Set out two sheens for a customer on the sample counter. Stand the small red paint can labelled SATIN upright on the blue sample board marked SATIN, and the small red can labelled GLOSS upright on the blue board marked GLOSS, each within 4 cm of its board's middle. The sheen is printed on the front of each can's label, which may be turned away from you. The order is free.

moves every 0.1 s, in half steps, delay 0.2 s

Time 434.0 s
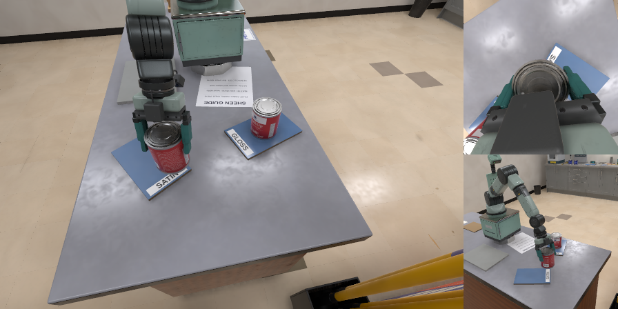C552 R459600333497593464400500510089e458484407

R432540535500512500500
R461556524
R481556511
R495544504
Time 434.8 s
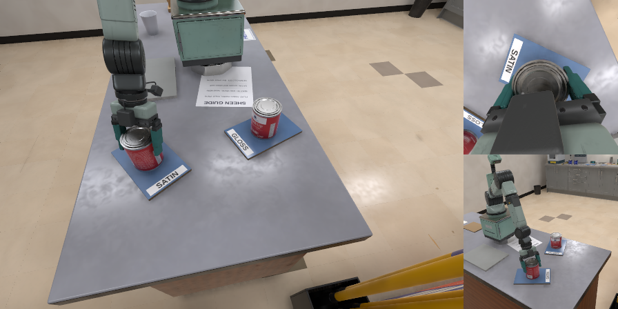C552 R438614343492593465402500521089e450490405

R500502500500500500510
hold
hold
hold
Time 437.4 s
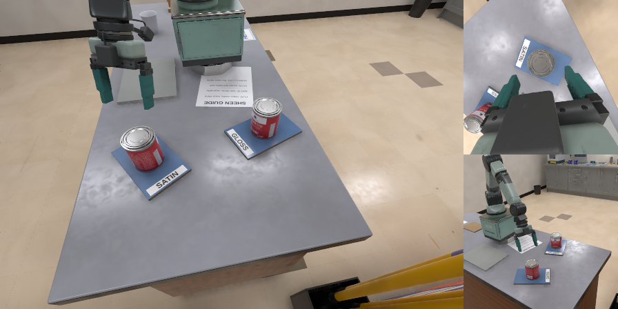C552 R440581350492593465402500522094e448466426

done
